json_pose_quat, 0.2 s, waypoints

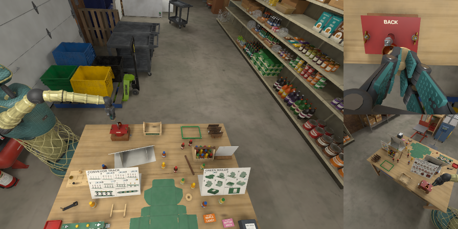R 856 154 316, -1 -1 -100, -100 1 1, 10. Base. Camera 1578 -710 1518, -9 66 -75, 98 20 6
{"arm": {"position": [0.856, 0.154, 0.316], "rotation": [0.005, 0.702, -0.712, -0.001], "gripper": 0.010}, "base": [0.000, 0.000, 0.000]}

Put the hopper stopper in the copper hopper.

{"arm": {"position": [0.881, 0.183, 0.224], "rotation": [0.004, 0.705, -0.709, -0.002], "gripper": 0.000}, "base": [0.000, 0.000, -0.001]}
